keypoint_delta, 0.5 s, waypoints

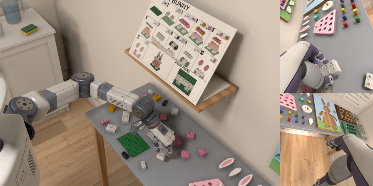R -28 917 373, 0 100 0, 100 0 6, 96, tips 15 -12 123, 21 106 124, 4 106 125, -13 107 122, -28 104 102. L 93 1077 839, 0 100 0, -85 0 53, 15, tips 15 -26 124, 15 -66 125, 6 -45 63, -10 -42 56, -22 -41 51. Base. Camera 1944, 0 66 75, 100 0 0

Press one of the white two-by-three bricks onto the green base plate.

R500500500499500500499500500 L397513563514500497480500501t502477493i503521492m500500500r500499500l500500500 B500500500
